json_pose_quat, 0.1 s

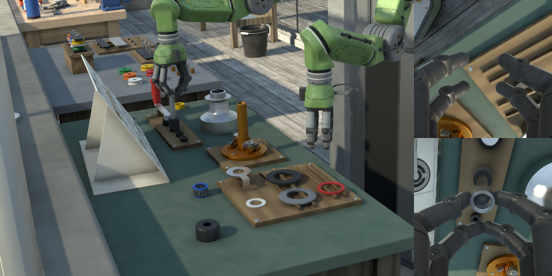R 589 -236 135, 0 0 -100, -99 14 0, 18, tips 18 -17 146, 18 17 146, -18 6 142, -18 -5 142. L 501 264 85, 0 0 -100, 80 60 0, 30, tips 18 23 146, 18 -23 146, -18 -23 146, -18 24 146. Base. Camera 1653 1370 686, -55 -76 -34, -79 61 -7
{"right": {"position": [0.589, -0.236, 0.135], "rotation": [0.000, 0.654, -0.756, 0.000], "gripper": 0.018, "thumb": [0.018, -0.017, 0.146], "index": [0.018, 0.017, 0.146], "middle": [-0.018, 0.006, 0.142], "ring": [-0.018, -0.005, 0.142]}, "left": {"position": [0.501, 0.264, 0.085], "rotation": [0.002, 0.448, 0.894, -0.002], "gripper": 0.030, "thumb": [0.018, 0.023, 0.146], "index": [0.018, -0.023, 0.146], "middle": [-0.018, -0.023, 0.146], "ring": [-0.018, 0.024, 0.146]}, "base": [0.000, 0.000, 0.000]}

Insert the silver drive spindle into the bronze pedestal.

{"right": {"position": [0.589, -0.236, 0.147], "rotation": [0.001, 0.654, -0.756, 0.001], "gripper": 0.004, "thumb": [0.018, 0.001, 0.138], "index": [0.018, -0.009, 0.134], "middle": [-0.018, -0.007, 0.135], "ring": [-0.018, 0.008, 0.135]}, "left": {"position": [0.495, 0.293, 0.086], "rotation": [-0.001, 0.365, 0.931, -0.001], "gripper": 0.031, "middle": [-0.018, -0.024, 0.147], "ring": [-0.018, 0.024, 0.147]}}
